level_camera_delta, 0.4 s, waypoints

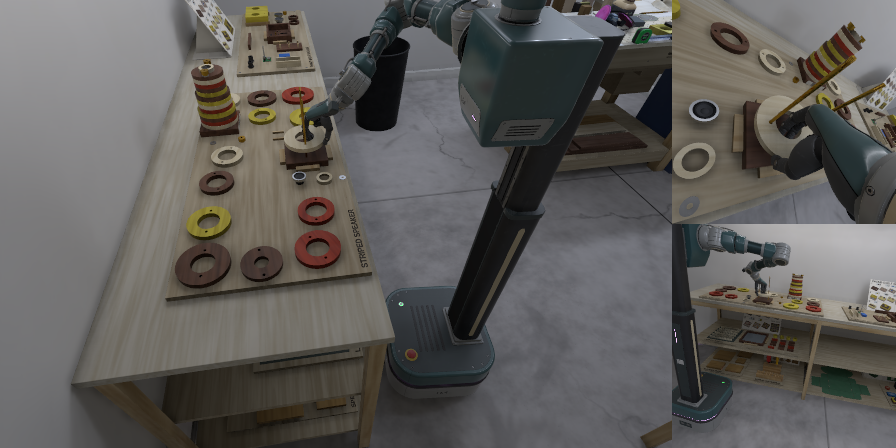R -64 635 1000, -2 100 1, -93 -2 37, 31, tips 16 25 124, 24 71 125, 6 71 124, -10 43 56, -22 42 51. Base. Camera 1584, -1 71 70, 100 1 0

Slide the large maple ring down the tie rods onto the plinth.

R501535500496501500501t500498500i500501500m500501500r500500500l501499501
